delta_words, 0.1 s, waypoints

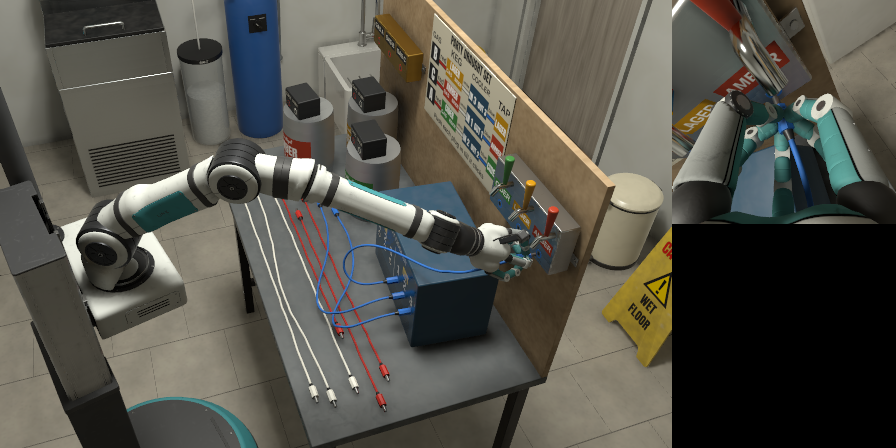R 403 1065 1050, 79 55 27, -52 84 -17, 14, tips 0 -14 142, 12 -4 142, 11 11 142, -11 11 142, -12 -4 141. Base. Camera 1452, 0 68 74, 100 0 0

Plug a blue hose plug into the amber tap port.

R right 13 away 4 tipaway 0 open 1t500508495i470512471m471480474r532480468l527510476 B500499500
